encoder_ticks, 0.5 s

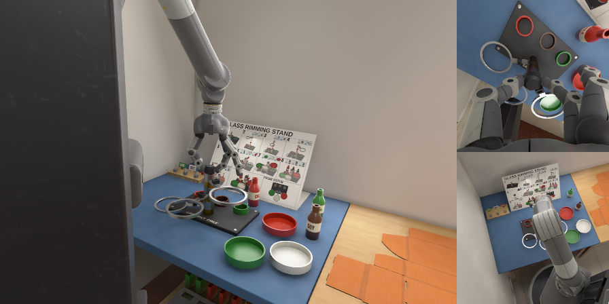R joints 19 29 -30 123 16 39 24, 370 -313 186, 0 0 -100, -22 -97 0, 29, tips 0 -28 175, 30 95 177, 0 24 178, -30 94 176. Torso joints 882. Base. Camera -484 -129 499, 92 -26 -29, -26 -96 5
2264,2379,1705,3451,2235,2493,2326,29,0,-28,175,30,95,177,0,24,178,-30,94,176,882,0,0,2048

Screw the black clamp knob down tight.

2111,2442,1521,3453,2389,2556,2872,14,0,-15,171,30,94,177,0,4,170,-30,94,176,882,0,0,2048
